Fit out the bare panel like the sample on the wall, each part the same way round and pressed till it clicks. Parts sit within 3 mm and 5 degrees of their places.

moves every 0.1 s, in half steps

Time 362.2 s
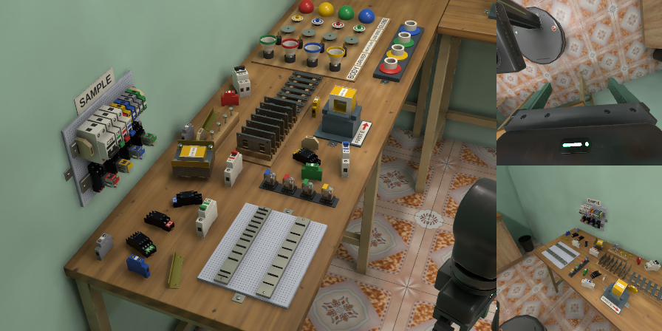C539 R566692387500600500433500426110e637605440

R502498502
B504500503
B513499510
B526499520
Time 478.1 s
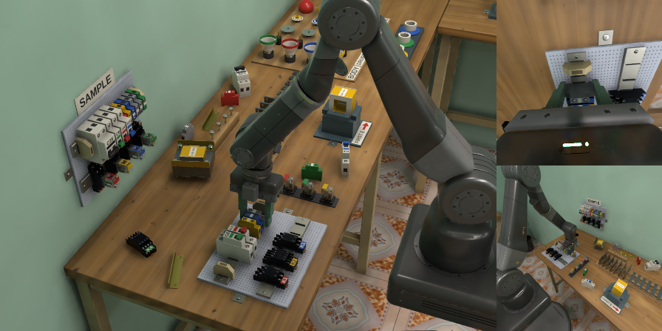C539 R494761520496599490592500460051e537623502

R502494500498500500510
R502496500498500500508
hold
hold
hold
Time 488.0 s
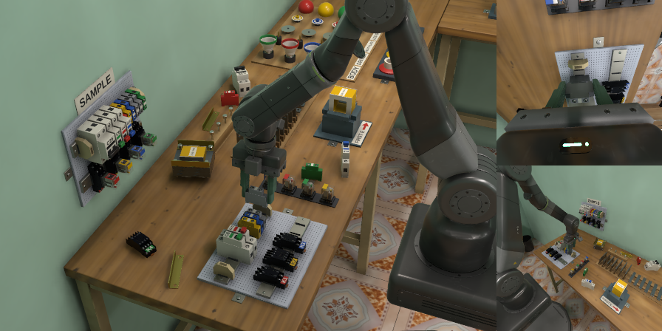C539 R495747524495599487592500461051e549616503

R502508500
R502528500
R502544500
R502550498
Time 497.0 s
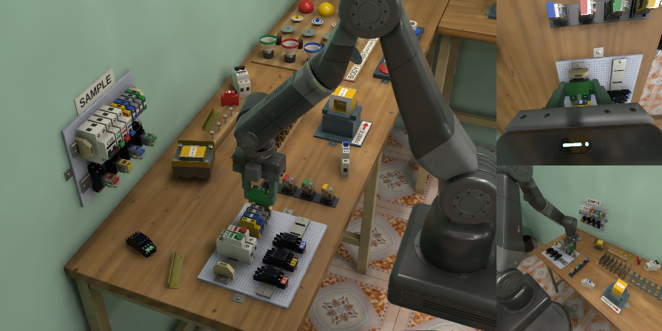C539 R497752527500600498592499461051e544618502

R502548498
R502536498
R502526500
R502520500
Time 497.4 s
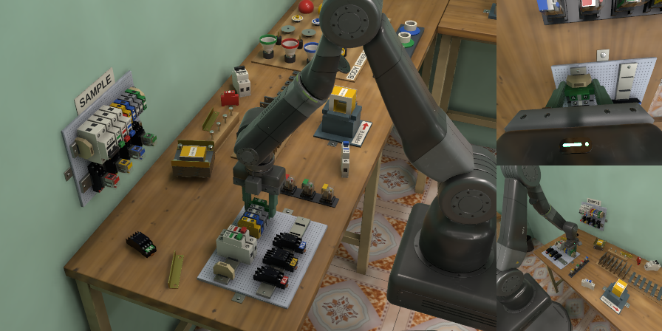C539 R497760527500600498592499461051e538622503

R502520498
R502524500
R502530500
hold
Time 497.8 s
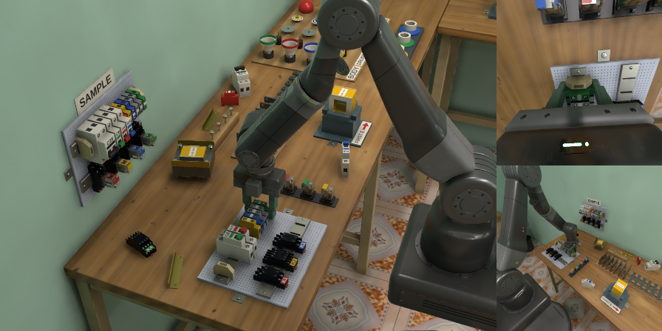C539 R497761527500600499592500461051e537623503

hold
R502520500
R502512500
R502502500
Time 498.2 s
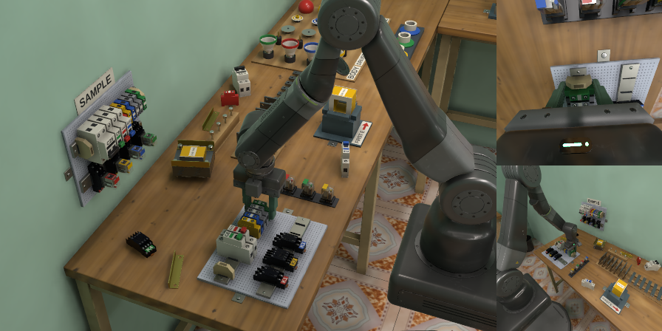C539 R497761527500600499592500461051e537623503

R502494500
R502492500
hold
hold
R502494500498500500510
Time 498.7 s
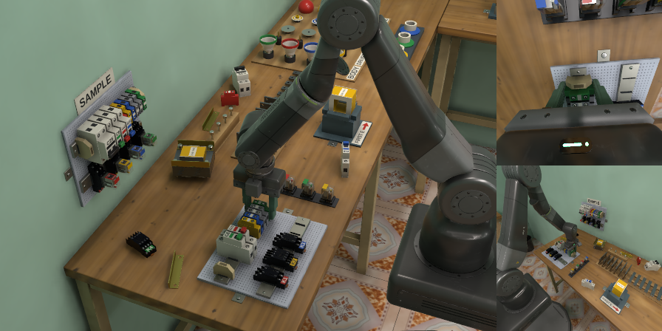C539 R497761527500600499592500461051e537623503

R502496500498500500508
hold
R502498500
hold
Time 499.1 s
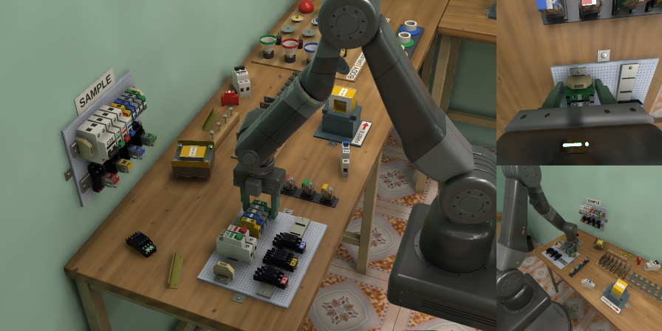C539 R497761527500600499592499461061e537623503

hold
hold
hold
hold
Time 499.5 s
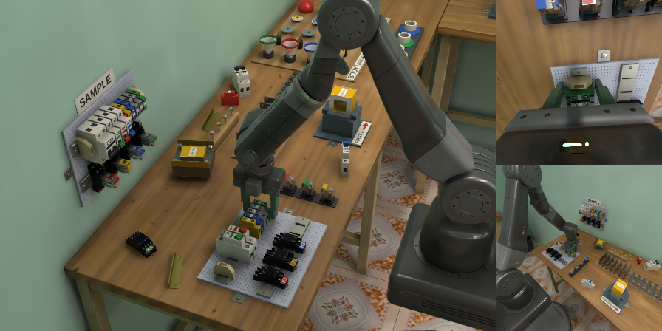C539 R497761527500600498592499461059e537623503

hold
hold
R502476500
R502448498
R496418497
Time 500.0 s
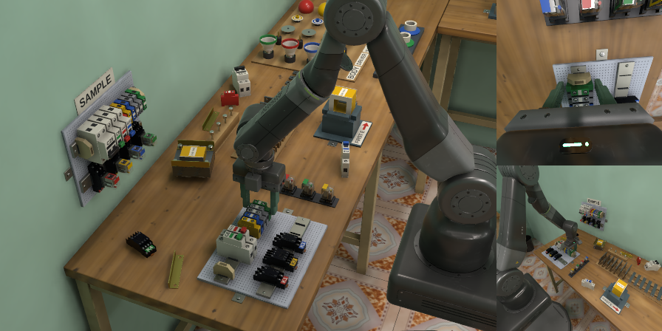C539 R497756527500600498592499461059e541620502

R487400493502502500527
R463404481504506499500
R435424467507510497500
R413458456507512495500
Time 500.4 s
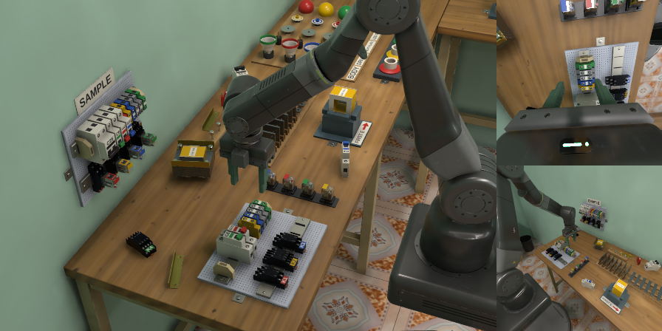C539 R488736522501600501590500457059e551614497

R404484451509514494500
R400496450509516494500
R400498450509516496500
R400500450509514496500
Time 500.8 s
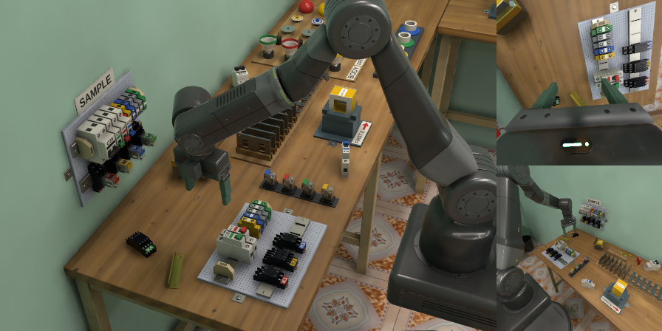C539 R469733513506600508585499448086e537622490

R400500448509514494500
R400500450509516494500
R401498454509514496500
R401498466507512495500
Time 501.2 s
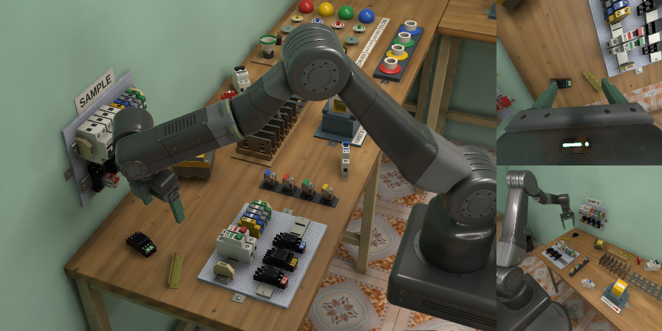C539 R446734501512598514579499438086e520638483

R404500481505510497500
R424520505502506498500
R450542525
R478566530
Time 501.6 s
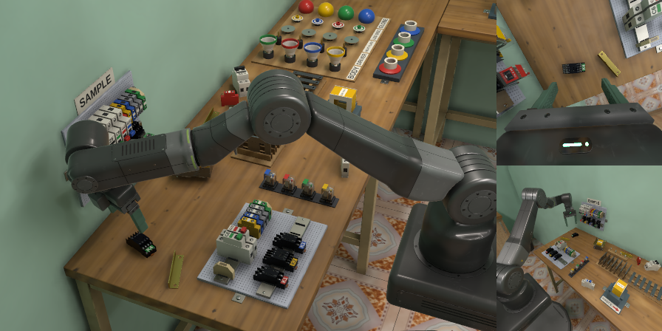C539 R426739499516597517574499433086e506657482

R497580524
R507568516
R509542508
R506516503
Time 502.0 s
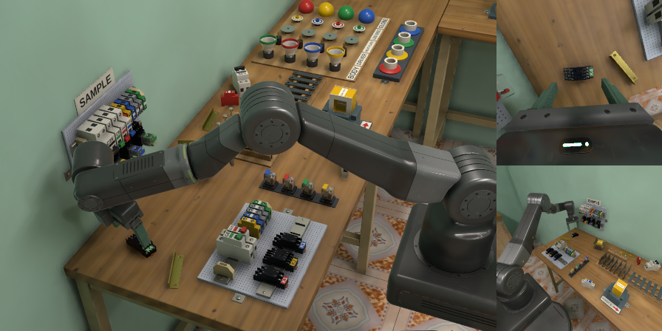C539 R426753503516597517575499433086e503663483

hold
hold
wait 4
R504498503
hold
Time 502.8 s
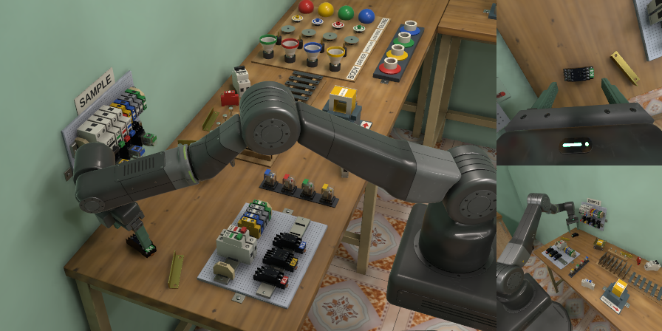C539 R426754503515597517575500433086e503663483

hold
hold
R506512503
R509528508
R508538510
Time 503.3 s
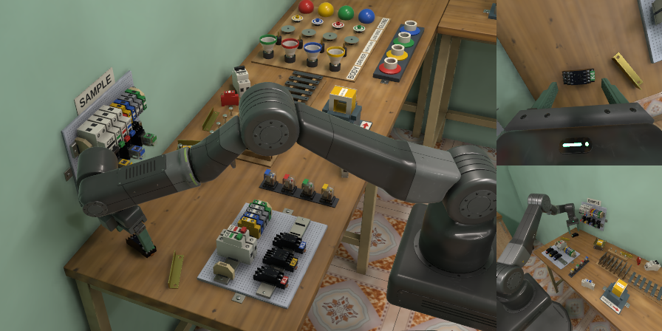C539 R427758504515597517575500433086e502663484

R508540510
R509534508
R507522505
R504510503
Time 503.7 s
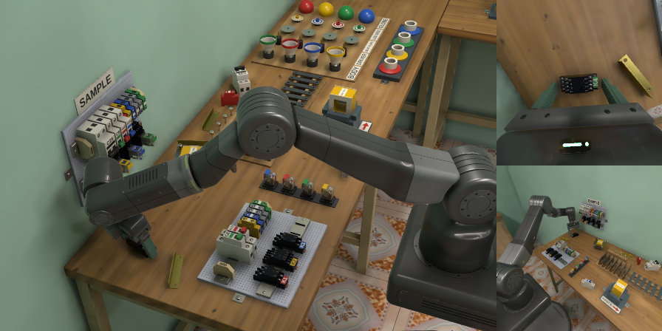C539 R428764505516597517575500433086e501666485

hold
R504500501
R504500501500500502460
R502498500500498502460
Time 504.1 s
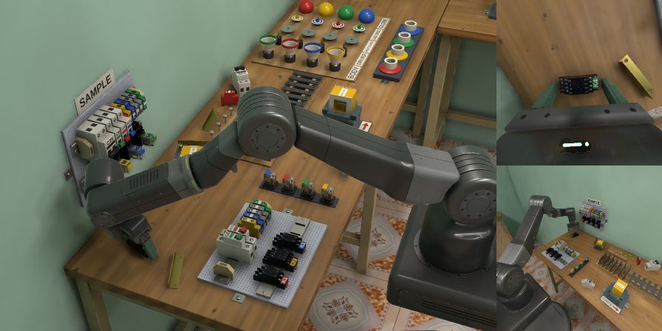C539 R428765505515597517575500434086e501666485

R502496500500500500460
hold
R502498500500500500500
R502498500500500500460
R502498502500500500490
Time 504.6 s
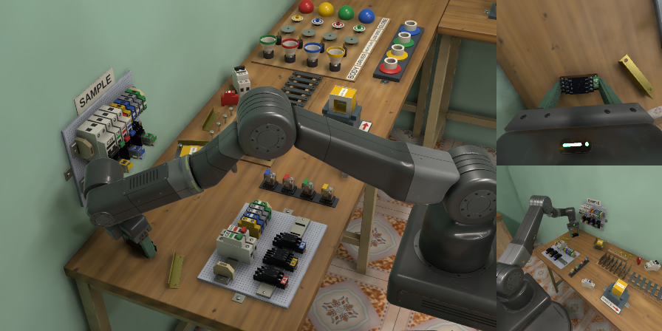C539 R428765505515597517575500434071e501666484

R502498502500500500490
R504498501500500500490
hold
hold
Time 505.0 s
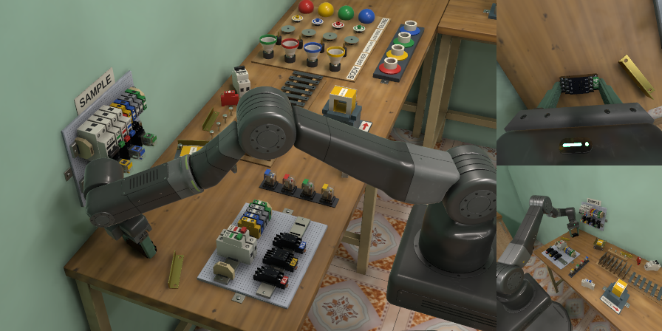C539 R428765505515597517575500434071e501666484

hold
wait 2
R498474498
R493444493
R489410486
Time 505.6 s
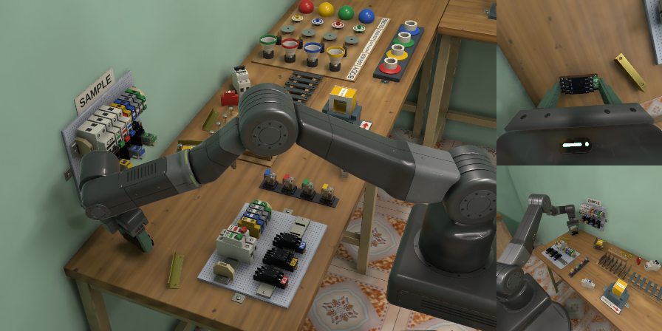C539 R427757504515597517575500433071e502664484

R488388479
R497384475
R514398472
R548434475500498500500
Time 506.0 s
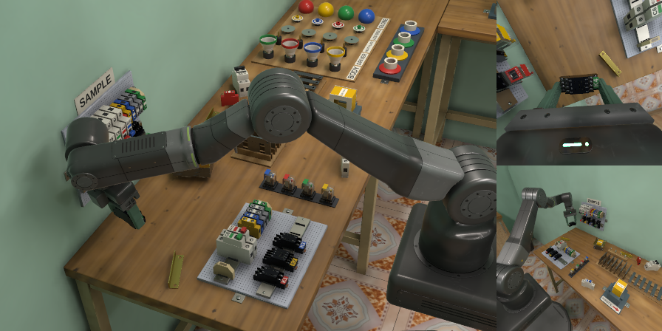C539 R427736499515597517575500434071e507655482

R581472481500496500500
R607490496500492500500
R620496511500490500500
R624498520498488500500
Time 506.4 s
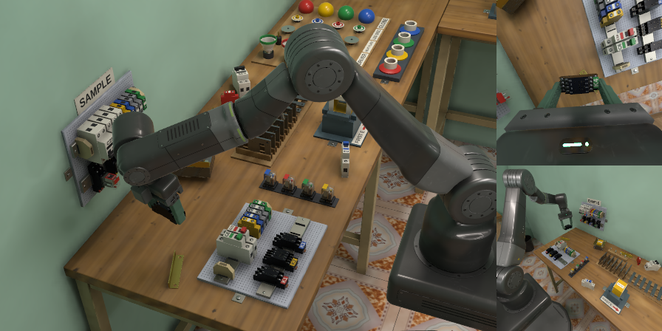C539 R451732498513598518579500439071e523634481

R623498526498488500500
R623498526500488498500
R623498526500488498500
R623498526500486498500
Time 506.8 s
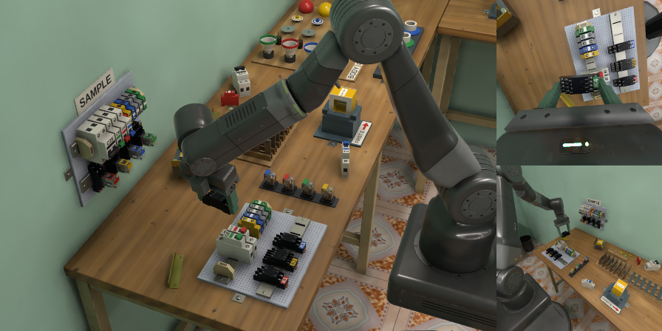C539 R478732505512598518585500447071e541619485

R625500526500486500500
R624500524500488500500
R621504526500488498500
R613526524500488498500
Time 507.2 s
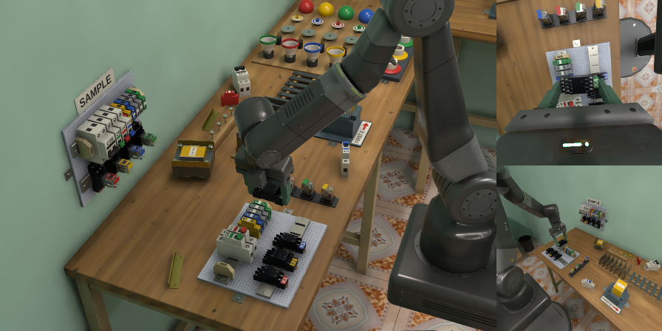C539 R505734511510598520590500456071e560610488

R600552520500490500500
R567578513500492500500
R533592507
R512576502
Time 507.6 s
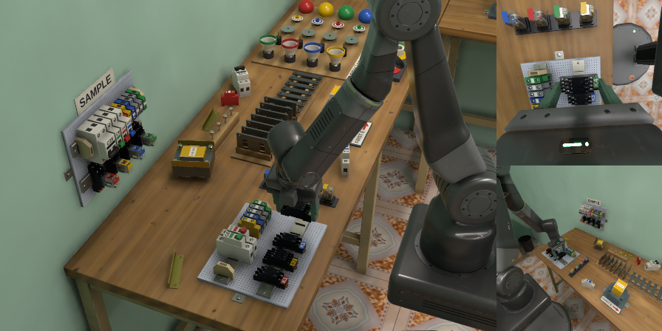C539 R518751513509598520592500460071e555612488

R504548501
R504520501
R502504500
hold
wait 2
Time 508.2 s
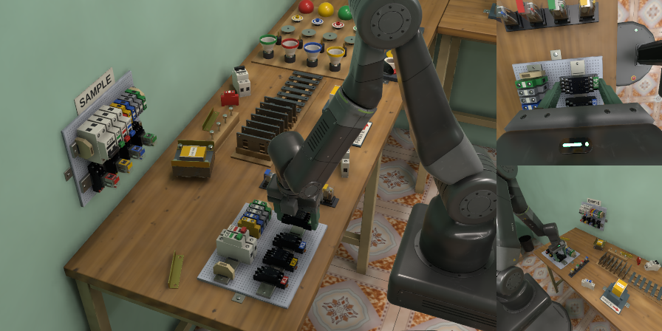C539 R518756513509598520592500460071e549615488

hold
R500500500
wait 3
R500510500
R500522500
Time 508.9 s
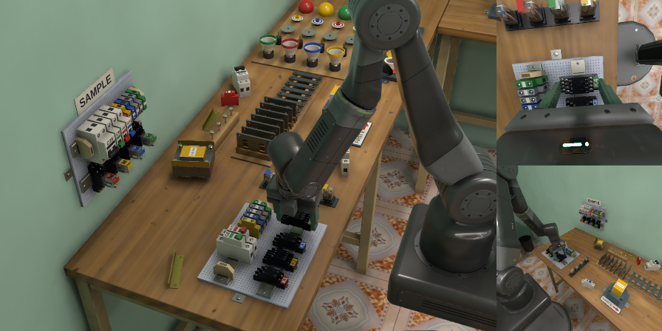C539 R517757513509598520592500460071e547616488

R502524500
R502522500
R502520500
R502518500
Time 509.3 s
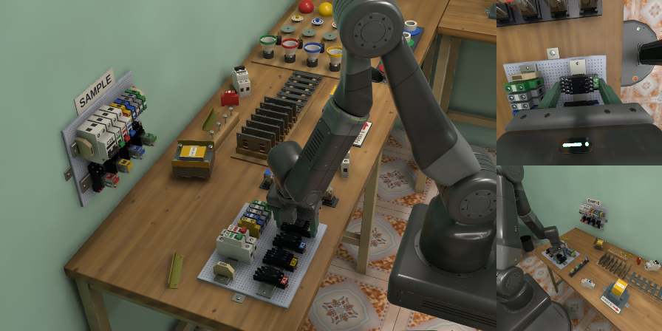C539 R517762513509598520592500460071e542619488

R502520500
R502526500
R502528500
R502526500
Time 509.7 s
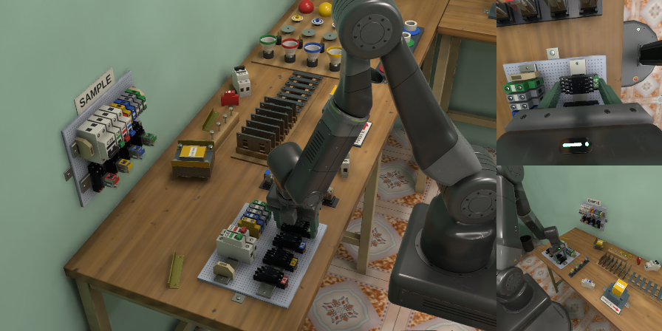C539 R518762513509597521592500460071e541619488

R502518500
R502510500
R502502500
R502494500
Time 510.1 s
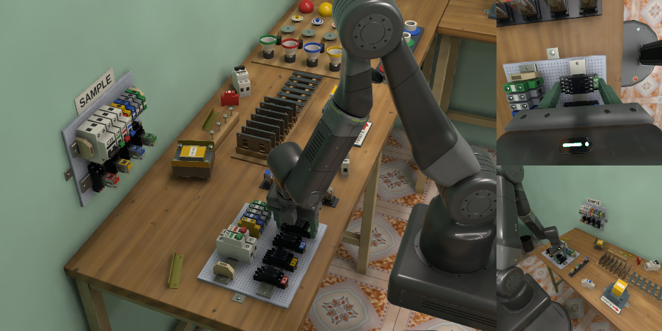C539 R518762513509597520592500460071e542619488

R502492500
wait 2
R502494500498500500510
R502496500500500500508
hold
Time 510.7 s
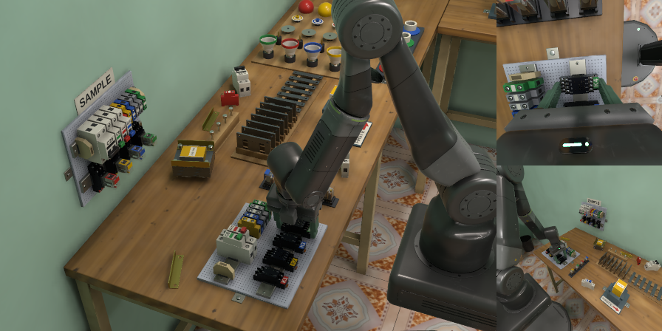C539 R518762513509597521592500460071e542619488

hold
R502498500
hold
hold
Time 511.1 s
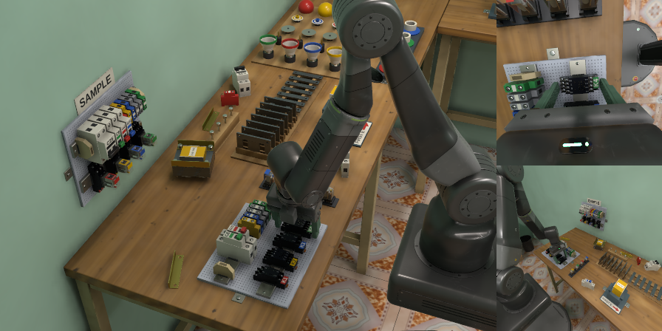C539 R518762513509598520592500460079e542619488

hold
R502478500
R502454500
R500424500
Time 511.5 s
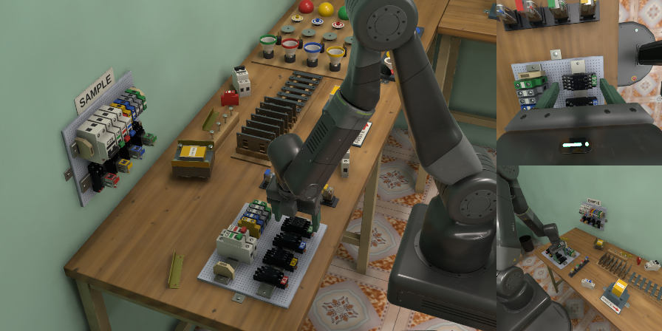C539 R518755513509597520592500460079e547616488

R500402500
R504398499
R502408500
R502432500
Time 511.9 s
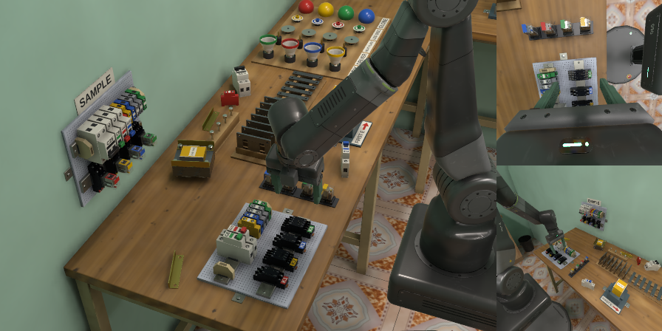C539 R517733513508598520592500460079e569607489

R502460500
R500482500
hold
hold
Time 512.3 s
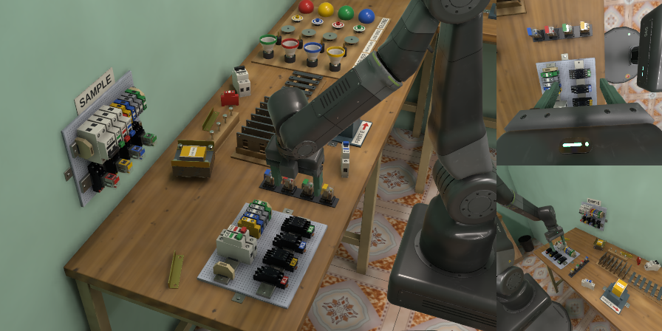C539 R518730513509598520592500460079e574605489

hold
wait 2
B500497500
B500488500
B500476499
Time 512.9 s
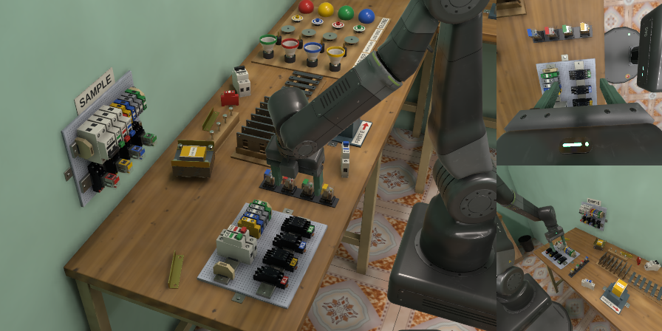C539 R518730514509597521592500460079e574605491

B500464499
B500453499
B500446498
B500441498
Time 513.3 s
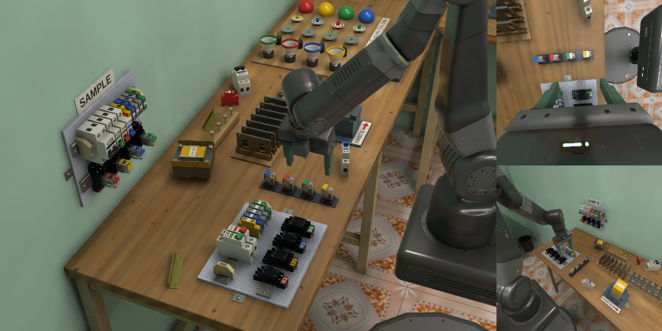C539 R526730534509597520591500459079e582605509

B500438498
B499438498
B499441498
B500447499
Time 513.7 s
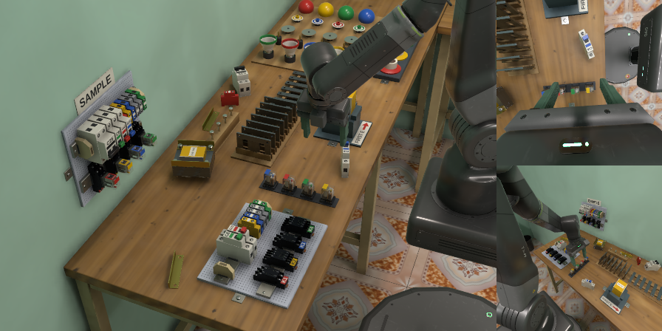C539 R537730559509598520591500459079e593605535

B500454499
B500464499
B500475499
B500488500
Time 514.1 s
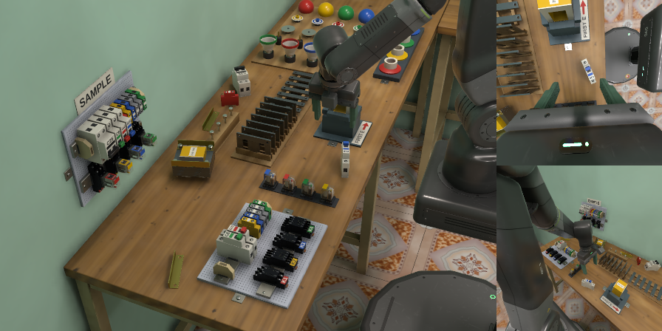C539 R543730574509598520591500459079e599605550

hold
hold
hold
hold
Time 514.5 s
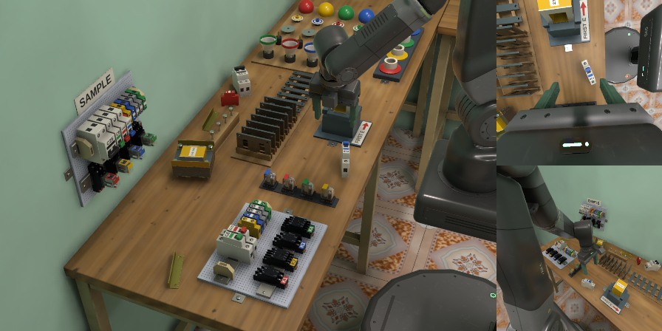C539 R544730575509597520591500459079e600605551

R499500504500500500487
R487500516498496500500
R469500533498494502500
R448502557495490503500
